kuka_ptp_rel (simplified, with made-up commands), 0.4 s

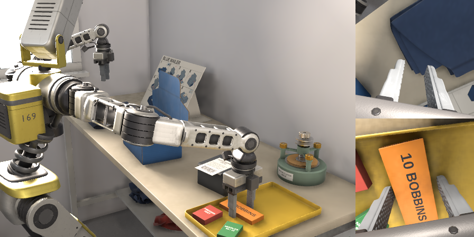R joints 84 99 -98 76 -85 76 -108, 270 -649 17, 0 0 -100, 100 -10 0, 62. L joints 103 52 -81 91 99 -108 -18, 461 281 226, 1 -1 -100, 86 52 0, 30. Torso joints 337. Base. Camera -563 -1255 612, 66 68 -31, 72 -70 0

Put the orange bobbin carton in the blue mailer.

R: PTP_REL {A1 -0.05, A2 -0.24, A3 -0.07, A4 -0.38, A5 0.11, A6 -0.02, A7 -0.15}
R: GRIP(38.9)
